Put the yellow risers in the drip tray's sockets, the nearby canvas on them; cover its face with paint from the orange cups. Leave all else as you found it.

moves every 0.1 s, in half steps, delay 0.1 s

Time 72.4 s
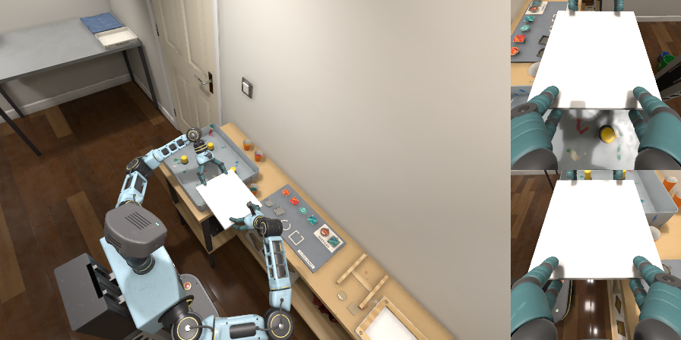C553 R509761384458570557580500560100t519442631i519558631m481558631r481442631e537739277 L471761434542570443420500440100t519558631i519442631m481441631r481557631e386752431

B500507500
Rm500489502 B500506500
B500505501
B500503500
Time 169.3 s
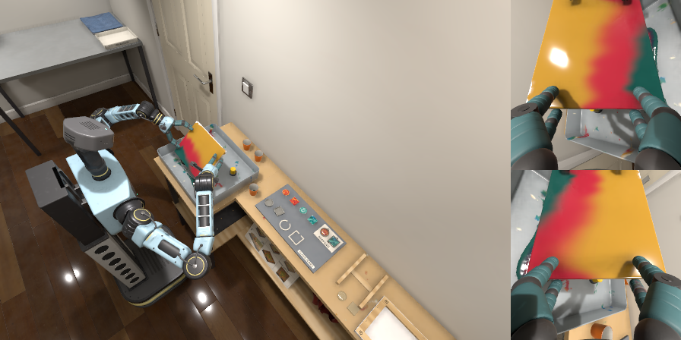C553 R467751441500557582558433547100t519442631i519558631m481558631r481442631e467745323 L428751489580557483442567453100t519558631i519442631m481442631r481558631e317752514

Lm500503501
hold
Rr500505502
Lr500496501
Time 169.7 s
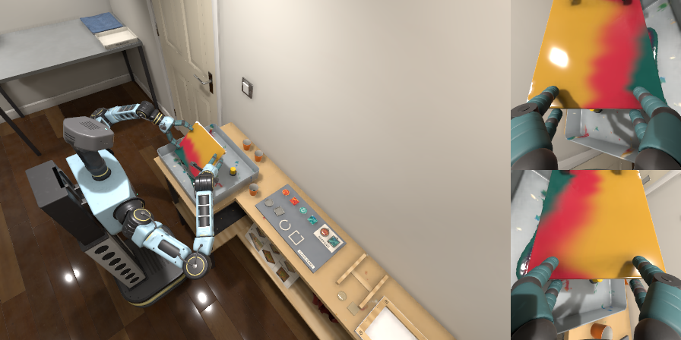C553 R467751441500557582558433547100t519442631i519558631m481558631r481442631e467745323 L428751489580557483442567453100t519558631i519442631m481442631r481559632e317752514

Lm500502501
hold
hold
Lr500496500
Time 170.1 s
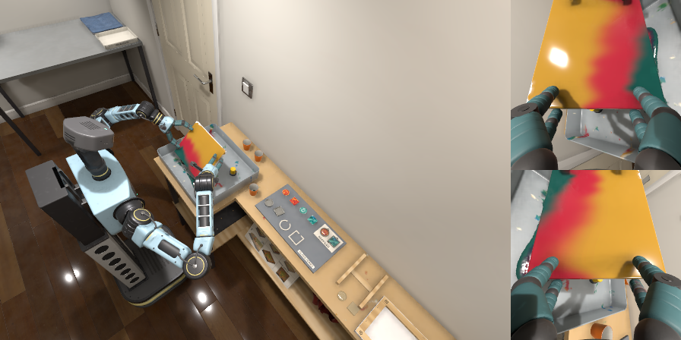C553 R467751441500557582558433547100t519442631i519558631m481558631r481442631e467745323 L428751489580557483442567453100t519558631i519442631m481442631r481558632e317752514

hold
Rm500498500r500505501
hold
hold
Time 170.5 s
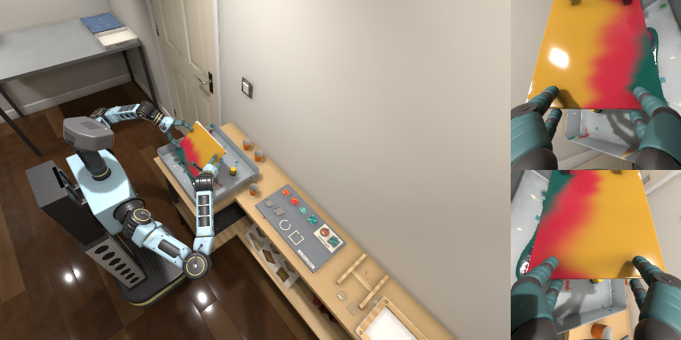C553 R467751441500557582558433547100t519442631i519558631m481558631r481442631e467745323 L428751489580557483442567453100t519558631i519442631m481442631r481558631e317752514

hold
hold
hold
Rm500497501 Lr500496502
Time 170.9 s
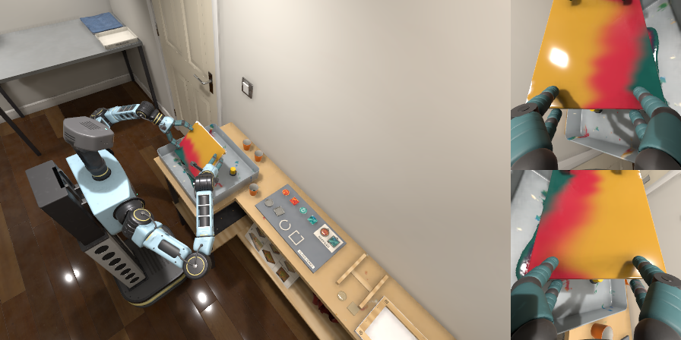C553 R467751441500557582558433547100t519442631i519558631m481558631r481442631e467745324 L428751489580557483442567453100t519558631i519442631m481441631r481558631e317752514

hold
Lm500503501
hold
hold
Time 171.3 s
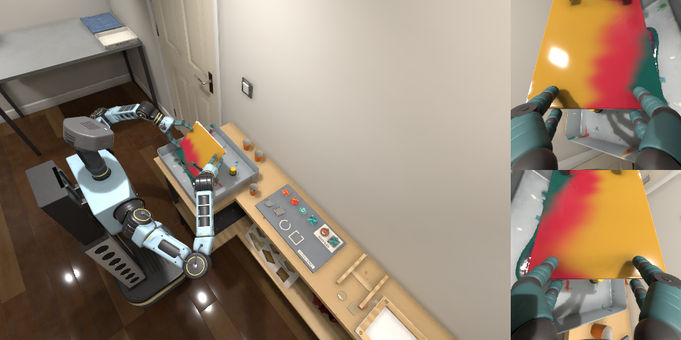C553 R467751441500557582558433547100t519442631i519558631m481558631r481442631e467745324 L428751489580557483442567453100t519558631i519442631m481442631r481558631e317752514

Rm500497502
hold
Rr500505501
hold
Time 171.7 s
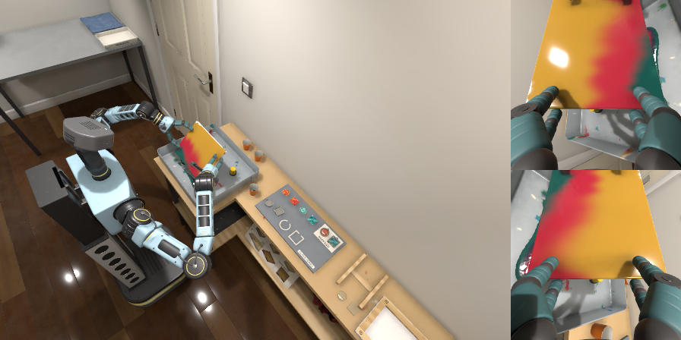C553 R467751441500557582558433547100t519442631i519558631m481558631r481442631e467745323 L428751489580557483442567453100t519558631i519442631m481442631r481558631e317752514

Lm500504500
hold
hold
Lr500496501
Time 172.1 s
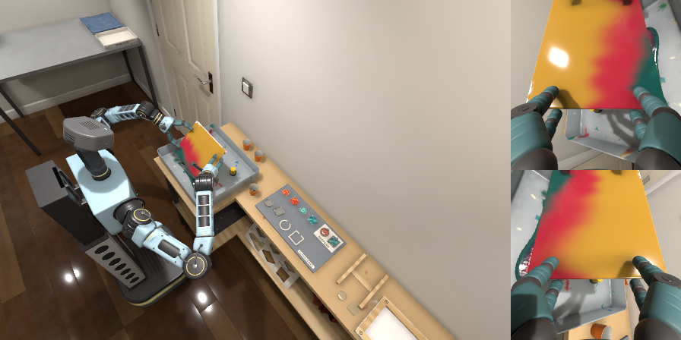C553 R467751441500557582558433547100t519442631i519558631m481559632r481442631e467745323 L428751489580557483442567453100t519558631i519442631m481442631r481558631e317752514

Lm500503501
Rm500496500 Lm500503502
hold
hold
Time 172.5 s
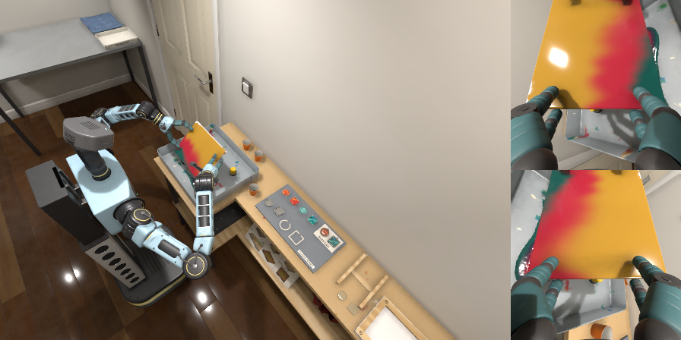C553 R467751441500557582558433547100t519442631i519558631m481558631r481442631e467745323 L428751489580557483442567453100t519558631i519442631m481442630r481558631e317752514

hold
hold
hold
hold
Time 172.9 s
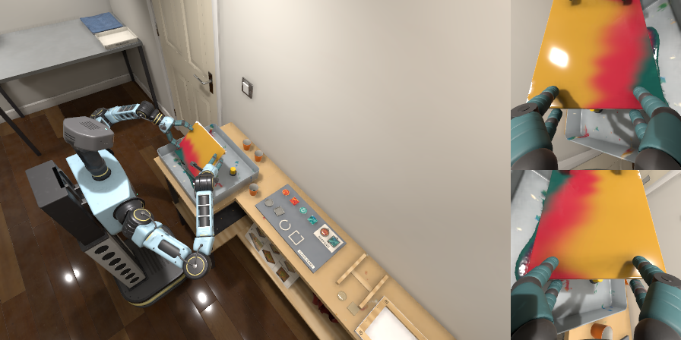C553 R467751441500557582558433547100t519442631i519558631m481558631r481442631e467745323 L428751489580557483442567453100t519558631i519442631m481442631r481558631e317752514

hold
hold
Rm500496502
Rr500506502
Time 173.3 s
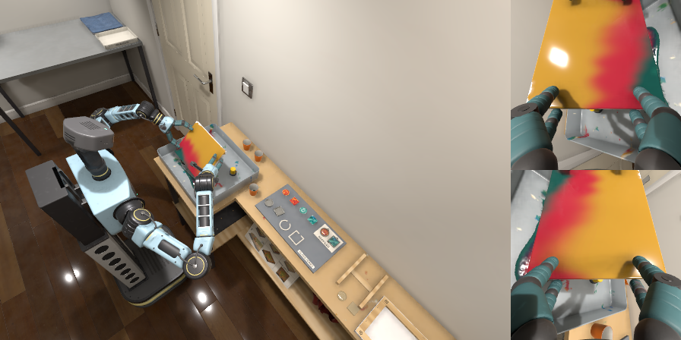C553 R467751441500557582558433547100t519442631i519558631m481558631r481442631e467745323 L428751489580557483442567453100t519558631i519442631m481442631r481558631e317752514

Lr500495501
hold
hold
hold
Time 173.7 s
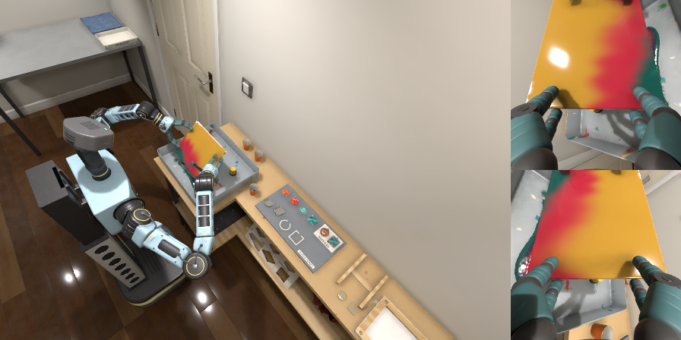C553 R467751441500557582558433547100t519442631i519558631m481558631r481442631e467745323 L428751489580557483442567453100t519558631i519442631m481442631r481558631e317752514

R493502510499496504500 L508504491494504501500
R495506511496496509500 L510506492491504506500
R499512516492496516500 L515512495485504512500r500496501
R502516518487498520500 L517516499482502517500
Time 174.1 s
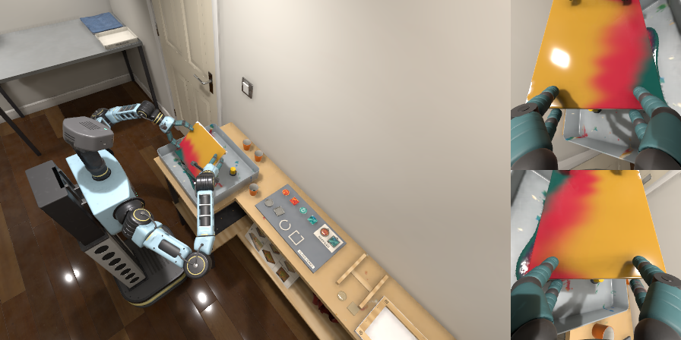C553 R468751441499558581559435548100t519442631i519558631m481558631r481442631e468745324 L428751489579558482441565452100t519558631i519442631m481441631r481558631e318752514

R507520522482498527500 L522520503479502522500m500504501
R511524524480498530500 L526524505475502527500
R512526525477498535500m500496501 L528526509470502531500
R511528527474498536500 L528530509469502532500m500504500
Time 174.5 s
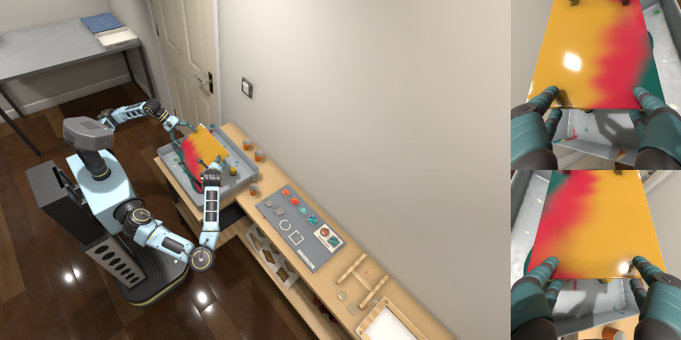C553 R470755443490566574567449554100t519442631i519558631m481558631r481442631e470748330 L431755491571566475433551446100t519558631i519442631m481442631r481558631e324754515

R513530528473500537500 L528532509468502534500
R513532528473500537500 L528532509468502534500
R514532526473500537500 L531532508469502532500
R514534526476500537500m500496500 L529534507469502532500m500504501
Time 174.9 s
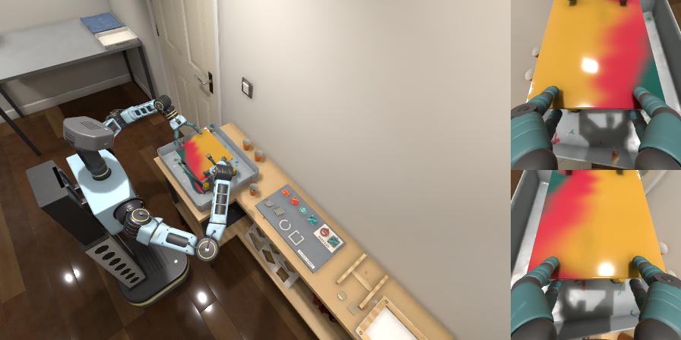C553 R474760446476574563575472560100t519442631i519558631m481558631r481442631e473750341 L435760494557573463425528440100t519558631i519442631m481442630r481558631e334755515

R511540524478500533500 L527540506471500529500
R507548522480500530500 L524550504475500527500
R502556518485500523500 L519556500481500518500m500504502r500495502
R500560514m500497501r500507501 L514562497487500513500
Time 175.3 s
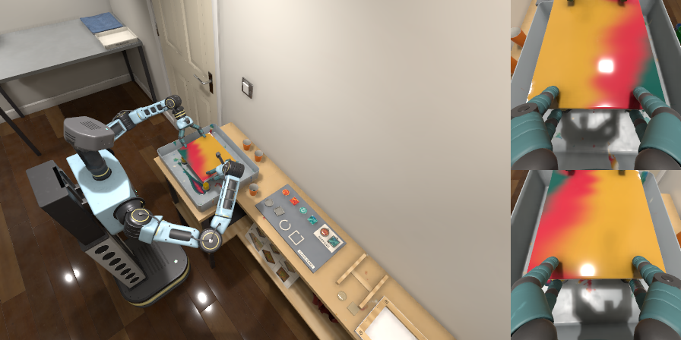C553 R477766448463576553578494563100t519442631i519558631m481558631r481441631e475751350 L438766497544576453422506437100t519558631i519442631m481442630r481559631e343756514

R495558511496500509500 L510558492
R492552509 L507552490
R490540508 L505540489r500495501
R490528508t500494500i500506500m500502502r500500502 L504530491t500506501i500494500m500498502r500501502
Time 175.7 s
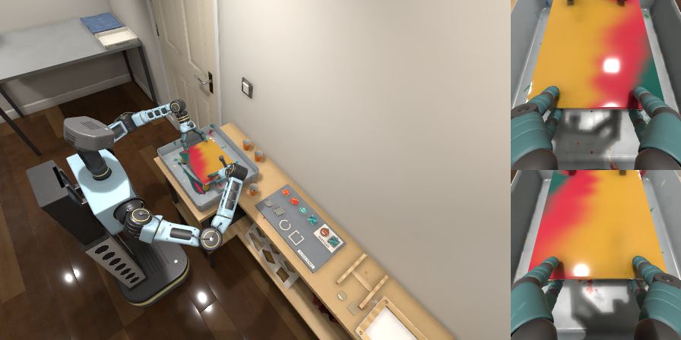C553 R478775449459576550578500563100t519442631i519558631m481559630r481442631e474754352 L439775497540577450422500437100t519558631i519442631m481442631r481558631e345758513

R492518504m500503502r500498502 L501518491t500506500m500497501r500503501
R494508501m500504502r500497502 L499508494m500496501r500504501
R497502498r500495501 L497502498m500495500r500505500
R501498496i500501500m500504500r500495500 L494500501m500495499r500505499
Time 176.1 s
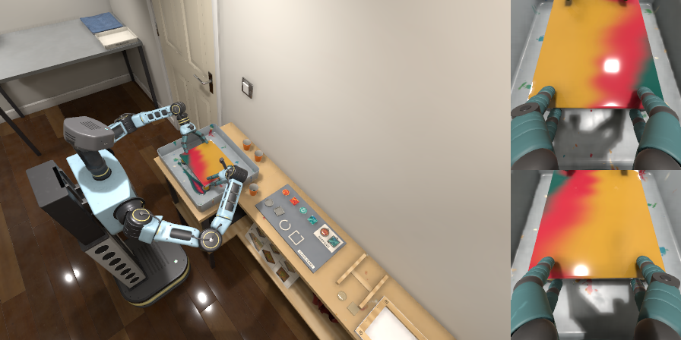C553 R478778449459576550578500563111t519436631i519563631m481561633r481441633e474755352 L438778497540576450422500437111t519564631i519436631m481440632r481560633e344760513

R505498489m500503499r500495499 L490498508r500505499
R510494485m500503499 L486494515m500497499
R513482480m500501499r500499499 L483482518m500499499r500501499
R513466480t500505500i500495500m500497499r500502499 L483466518t500494500i500505500m500503499r500497499
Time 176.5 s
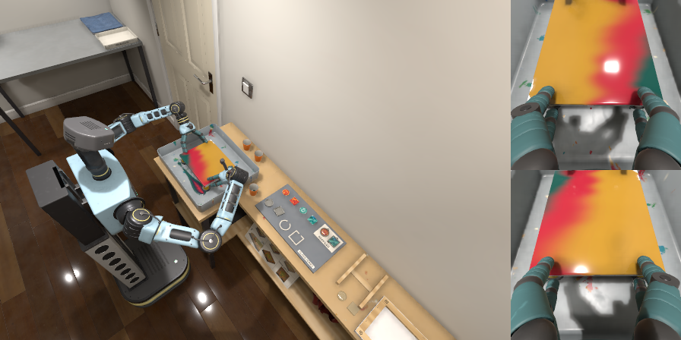C553 R479778447459576551578500563112t519436631i519564631m481565632r481436632e474755351 L437778499541576449422500437112t519564631i519436631m481435632r481565632e343760513

R510446485r500503499 L487446513
R504426491500502500500r500503499 L491426506500498500500i500505500m500504500r500496500
R501400496503506499500t500503500i500497500m500496500r500503500 L494400501498494499500t500499500i500501500m500503500
R497380498504514501500i500496501m500496501r500504501 L497378498496486495500t500495501i500508502m500508502r500492502
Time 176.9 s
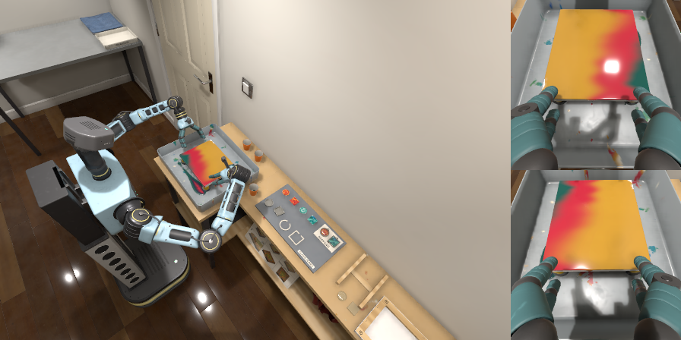C553 R480769445459576551578500562102t519441631i519559631m481561631r481439631e474753350 L435769501541576449423500437101t519558631i519441631m481439631r481561631e343757514

R492376497511528502500t500510502i500485503m500485503r500515503 L494374494495472489500t500500501i500501500m500503500r500497500
R489386498517542504500t500503501i500495501m500496501r500505501e501466465 L494386491492456483500t500496501i500506501m500506501r500495501
R488416497523554505500t500508501i500487501m500487502r500513502 L492416490490446479500t500502499i500498499m500499499r500501499
R488446497524560506500t500495499i500507498m500506498r500494498 L490448489488440478500
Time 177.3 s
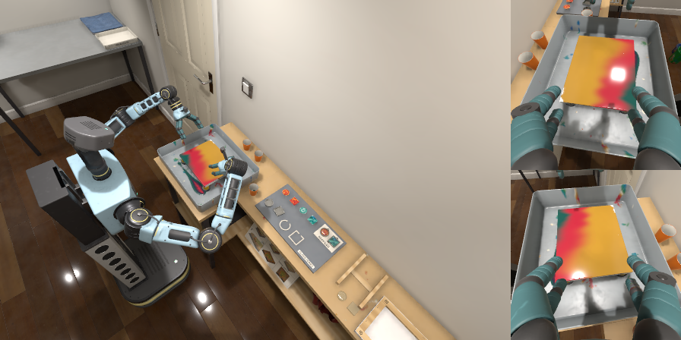C553 R480753445466573559585498552087t519447633i519551633m481552633r481448633e475747348 L435753501551573454431502428096t519557632i519444632m481443632r481556632e342751516

R485474497526564508500i500508498m500506498 L492476490488436478500
R487490498526564508500 L493490488488436478500t500501500
R485498497526562508500t500497499 L494498487489436476500
R485500497524558506500 L493500486488440478500i500499500
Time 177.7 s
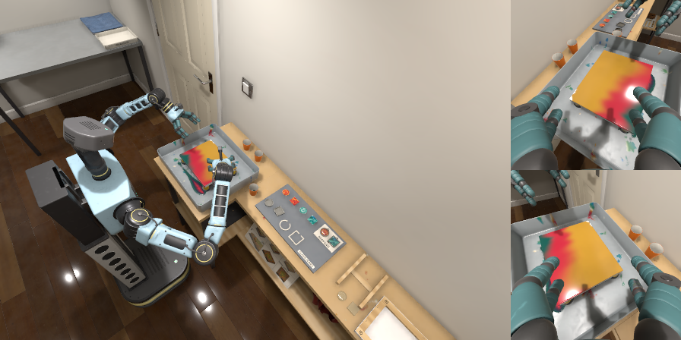C553 R479746446490562578599496515098t519443632i519557632m481557632r481443632e473746337 L435746500574562474464503407099t519558631i519443631m481442631r481558631e330752516

R485500497522550507500 L493500486490450479500
R487498498518540505500 L493498488492460483500
R490500501512526503500 L496498492493474488500
L498498496
